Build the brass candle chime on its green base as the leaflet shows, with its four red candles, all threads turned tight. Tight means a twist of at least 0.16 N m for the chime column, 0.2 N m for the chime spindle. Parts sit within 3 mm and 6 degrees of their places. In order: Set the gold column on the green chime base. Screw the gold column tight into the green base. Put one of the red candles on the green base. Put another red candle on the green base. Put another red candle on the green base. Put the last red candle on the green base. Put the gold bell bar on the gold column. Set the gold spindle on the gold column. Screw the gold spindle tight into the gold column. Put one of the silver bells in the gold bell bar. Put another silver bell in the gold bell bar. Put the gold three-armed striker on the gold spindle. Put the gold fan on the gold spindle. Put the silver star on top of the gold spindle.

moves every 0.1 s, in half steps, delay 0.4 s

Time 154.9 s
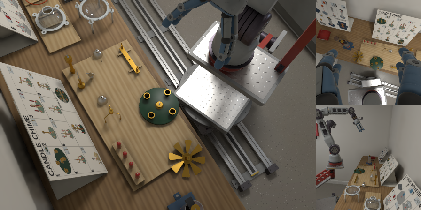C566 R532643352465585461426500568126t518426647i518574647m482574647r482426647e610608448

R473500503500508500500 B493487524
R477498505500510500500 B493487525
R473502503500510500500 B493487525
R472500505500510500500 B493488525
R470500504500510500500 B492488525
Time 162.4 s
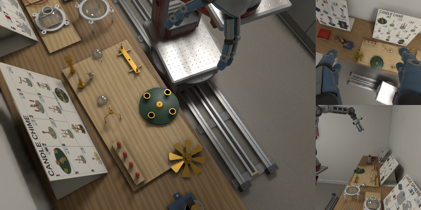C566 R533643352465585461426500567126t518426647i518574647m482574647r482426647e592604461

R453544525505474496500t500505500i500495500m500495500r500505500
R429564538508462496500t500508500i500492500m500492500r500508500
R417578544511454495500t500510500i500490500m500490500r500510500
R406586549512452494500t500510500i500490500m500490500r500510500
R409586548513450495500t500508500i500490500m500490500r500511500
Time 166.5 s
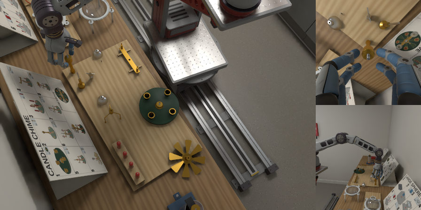C566 R430756405500600500475500403032t518476647i518524647m482524647r482477647e512666443

Rt500500499i500499500m500494500r500506500
Ri500499499m500494500r500506500
Rm500494500r500506500
Rm500494500r500506500
Rt500499500m500494499r500506499
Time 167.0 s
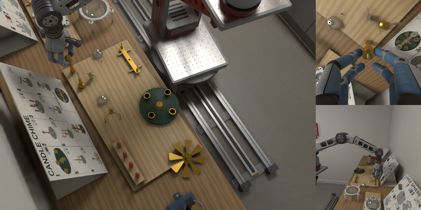C566 R430755405500600500475500403022t518481647i518520648m482515647r482485647e512666443

Rt500501500i500497499m500498499r500502499
Rt500509498i500485495m500488494r500512494
Rt500518493i500474488m500477486r500523486
Rt500522490i500468483m500471481r500530481
Rt500522490i500469484m500472482r500528482
Rt500522490i500469484r500529482
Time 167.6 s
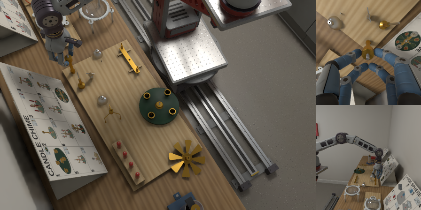C566 R430756405500600500475500403024t518479646i518519647m482507647r482493647e512666443

Rm500472483
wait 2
R500474500
R501446498502498501500
R515422493502492501500
R536418484500484500500
R573436466498478499500
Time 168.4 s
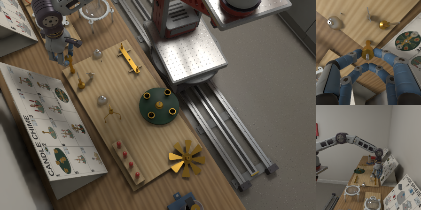C566 R430756405500600500475500403019t518481646i518517646m482505645r482496645e512666443

R608468452500476497500
R624488446501476498500
R626494447500478500500
R627498446500480500500
R625498444501478498500
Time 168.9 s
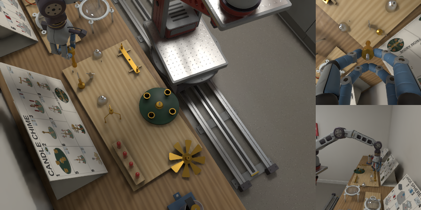C566 R439739401499600500486500401019t518481646i518517646m482505645r482496645e520652443

R625498444500478497500
R627498446500478497500
R627498446500478497500
R623498445500480500500
R618500449500480500500
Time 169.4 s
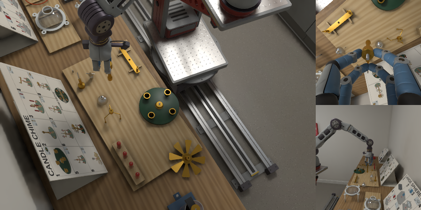C566 R473737387499600500507501400019t518481646i518517646m482505645r482496645e540633438

R606506455500480497500
R570516471500484497500
R535526486500490497500
R512520494
hold
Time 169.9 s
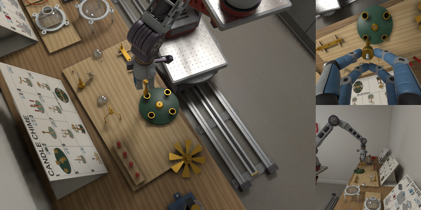C566 R507738372499600500527500404019t518481646i518517646m482505645r482496645e558624433

R497498500500500500500
hold
R499500502
R500508503
R501518506502500501500
